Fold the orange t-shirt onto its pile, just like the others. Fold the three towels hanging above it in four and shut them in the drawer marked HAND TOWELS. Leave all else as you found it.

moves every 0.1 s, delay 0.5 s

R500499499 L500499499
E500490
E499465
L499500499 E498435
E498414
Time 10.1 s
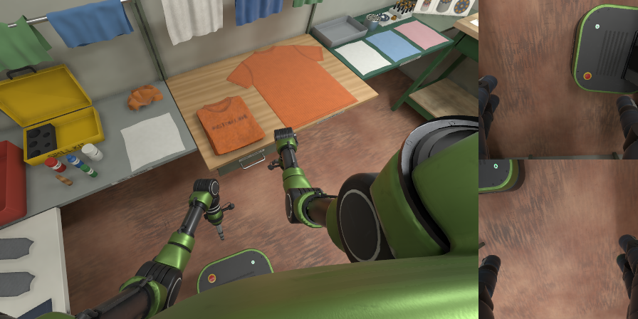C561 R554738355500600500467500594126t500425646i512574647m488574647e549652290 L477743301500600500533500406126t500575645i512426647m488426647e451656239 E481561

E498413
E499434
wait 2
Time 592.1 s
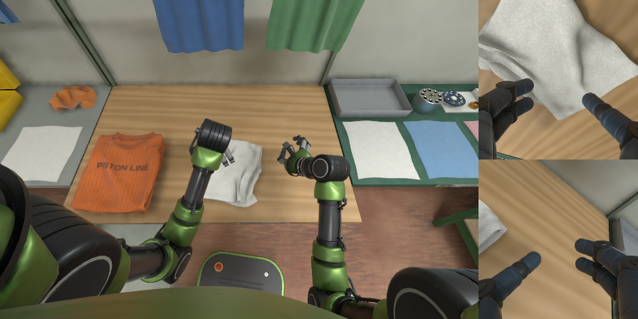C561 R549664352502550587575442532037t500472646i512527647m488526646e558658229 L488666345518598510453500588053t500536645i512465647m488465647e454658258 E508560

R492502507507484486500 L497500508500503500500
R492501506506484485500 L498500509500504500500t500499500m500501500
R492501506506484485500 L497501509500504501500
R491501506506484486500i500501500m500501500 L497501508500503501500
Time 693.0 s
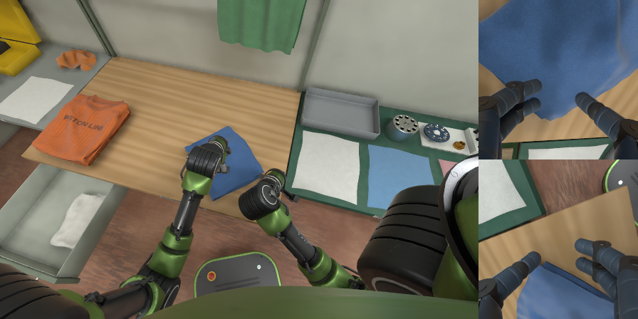C560 R531675314515596523449528419037t500472646i512526647m488527647e570655232 L489674343515596523509476597037t500528646i512474647m488473647e446658240 E490560

hold
hold
hold
hold
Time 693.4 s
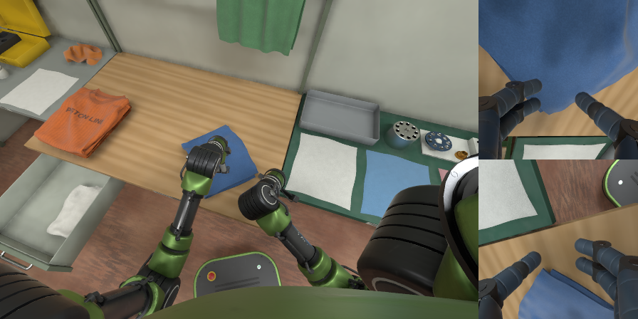C560 R530675314515596523449528419037t500472646i512526647m488527647e571655232 L488674343515596523509476597037t500528646i512474647m488473647e447658239 E490560

E501501
E516508
E537518
E553525
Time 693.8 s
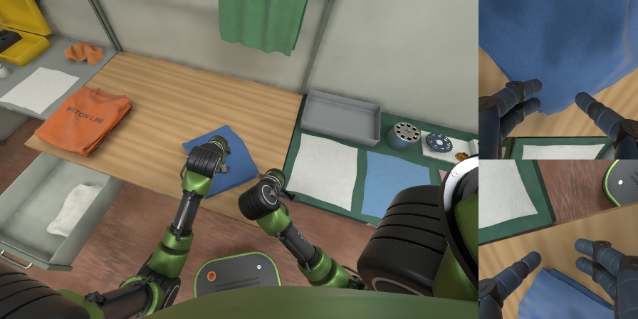C560 R531674314516596523449528419037t500472646i512526647m488527647e574655232 L489675343516596523509476597037t500528646i512474647m488473647e450658239 E490560

E548522
hold
hold
hold
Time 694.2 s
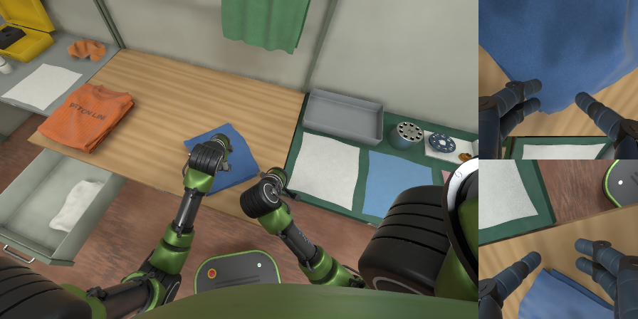C561 R534674314516596523446528421037t500472646i512526647m488527647e573654230 L493674344516596522512476596037t500528646i512474647m488473647e449658241 E492561

hold
hold
hold
hold
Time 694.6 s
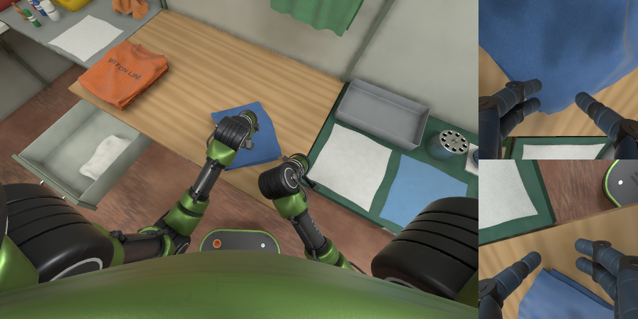C566 R549672308520596519433528432037t500472646i512526647m488527647e572653218 L514672345520596519530476592037t500528646i512474647m488473647e453656252 E502566

R499500500t500498500i500502500m500502500 Lt500502500i500498500m500498500
R499500501500499500500 L499500498500499500500
R498500502500497501500 L497500497500498500500
R496500503499496501500 L496500496499497500500
R495500505499494501500 L495500495499496500500
R494501508499493501500 L495500494498495501500
R493501510499491502500 L493501493498493501500
R492501511498490502500 L492501492498492501500
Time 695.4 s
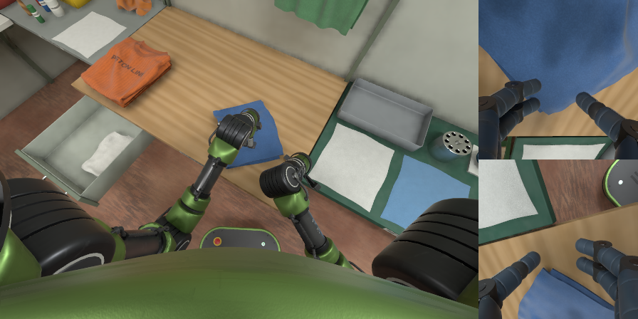C566 R550672308520596519432528432040t500471646i512528647m488528647e572653218 L515672345520596519530476592039t500529646i512473647m488472647e453656252 E503566

R490501513498489503500 L491502492498491501500
R489502514498488503500 L490503491498491501500
R489502515498487503500 L490503490497490501500
R489502515498486503500 L489503489497490501500
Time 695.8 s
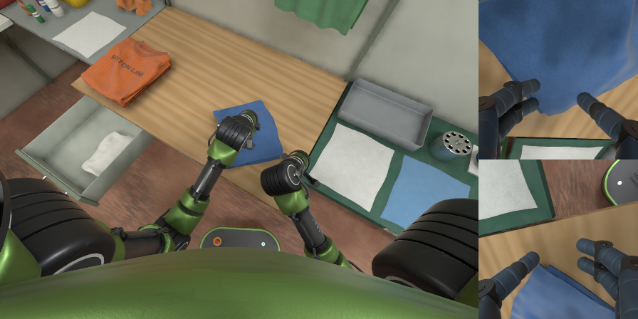C566 R548673310518597519436526427041t500470646i512528647m488528647e571653218 L513673343519596518526477594041t500530646i512472647m488471647e452656251 E503566

R489502515498486503500 L490502490497490501500
R489503515497486503500 L490502490497490501500
R489503515497486503500 L490502490497490501500
R489502515498486503500 L489502490497490501500
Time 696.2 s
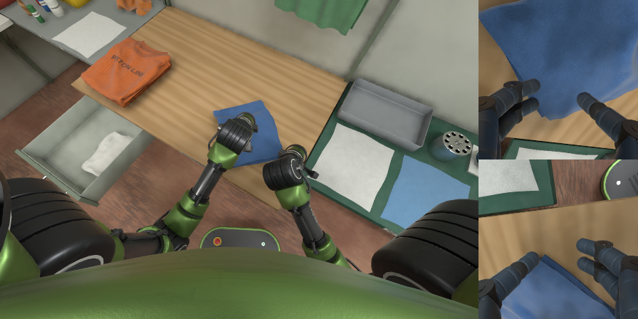C566 R545674314512598518446522419041t500470646i512528647m488528647e569654220 L510674341516597517516480597041t500530646i512472647m488471647e451656250 E503566

R489502515498486503500 L489503490497490501500
R489502515498487503500 L490503490497490501500
R489502515498487503500 L490502490497490501500
R489502515498487503500 L490502490497490501500
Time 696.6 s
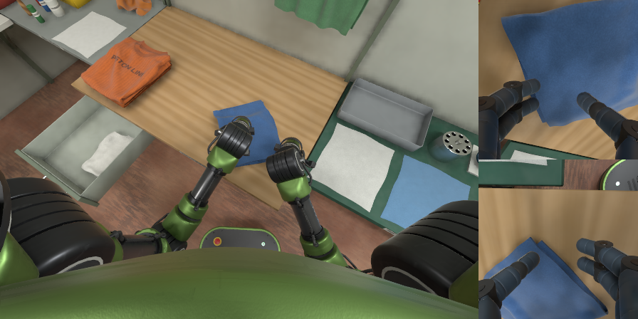C566 R541675319507598517458518411041t500470646i512528647m488528647e566654223 L507675338514598516506483598041t500530646i512472647m488471647e450656248 E503566

R490502514498487503500 L490502491497491501500
R491502513498488503500 L491502492498492501500
R492502511498490502500 L492502493498493501500
R493501510498491502500 L493502493498493501500
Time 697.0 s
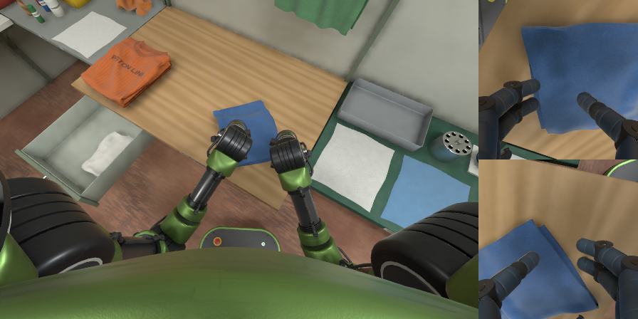C566 R537676326500599514475513404041t500470646i512528647m488528647e562655227 L503676334510599513492487599041t500530646i512472647m488471647e449656247 E503566

R494501508499493502500 L495502494498494500500
R496500506499495501500 L495501495499496500500
R497500504500496501500 L497500496499497500500
L498500497
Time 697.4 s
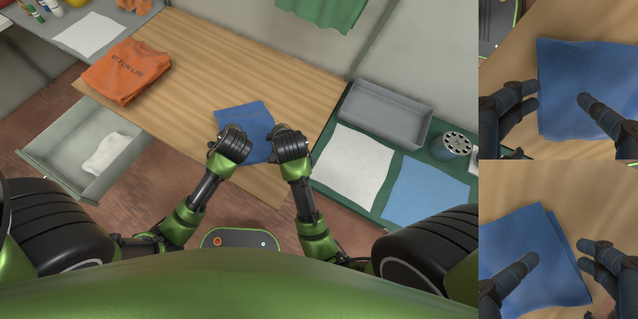C566 R533677331495599510490510401041t500470646i512528647m488528647e560656232 L500677331508599511481491598041t500530646i512472647m488471647e448656245 E503566

R499500500
hold
hold
hold
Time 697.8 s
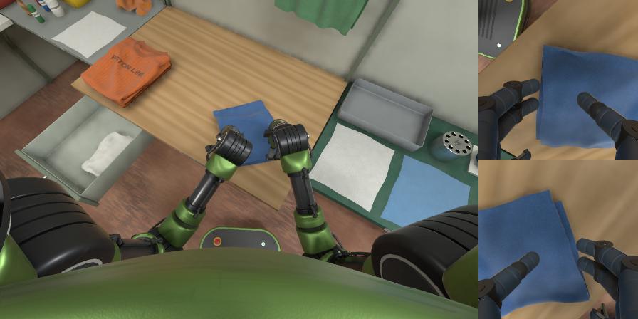C566 R531678334492599507500507400041t500470646i512528647m488528647e558656236 L497678329507599510474493596041t500530646i512472647m488471647e448656245 E503566

hold
R499500500 L499499500
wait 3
R500500499t500497500i500503500m500503500 L500501499t500502500i500498500m500498500
R501502499t500495500i500505500m500505500 L500502499
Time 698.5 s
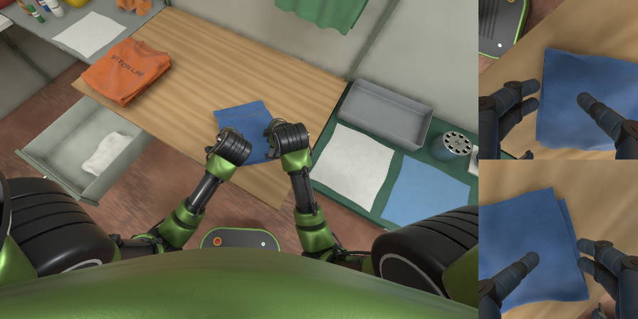C566 R530678335491599507502508400041t500470646i512528647m488528647e558656237 L497678328507599509472493596041t500530646i512472647m488471647e448656245 E503566

R502504499 L500505498501500501500
R503507499 L501507498
R504510498501500500500 L501510498502500501500
R505512498502500500500 L501512498
R505513498 L501514498502500500500
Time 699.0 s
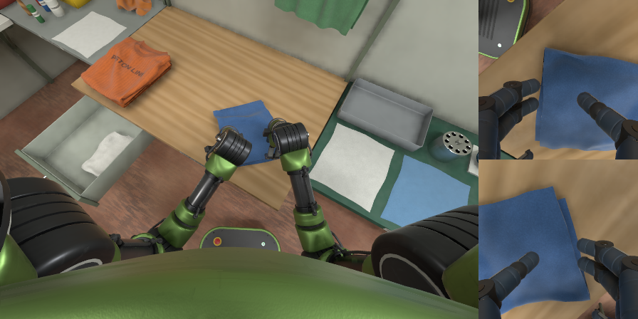C566 R530678335491599507502508400042t500470646i512529647m488529647e558656237 L497678329507599509472493596041t500530646i512472647m488471647e448656245 E503566

R504514499502500500500 L501514498502500500500
R503515499 L500515498
R502516499 L500516499
R501516499 L500516499
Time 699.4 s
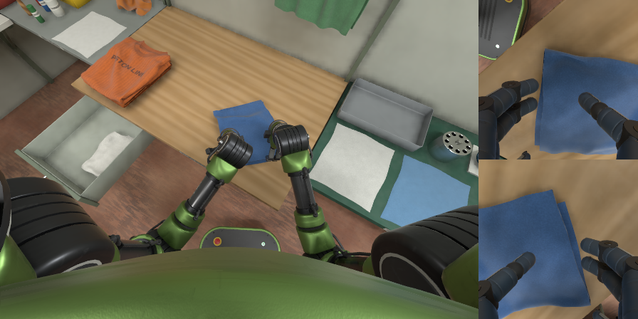C566 R531681335491599508502508400050t500466646i512533647m488533647e559656235 L497681328506599510472492596044t500531646i512470647m488470647e447656244 E503566

R501516499 L500516499
R500514499 L499514499
R500512499 L499512499
R500508499 L499509499
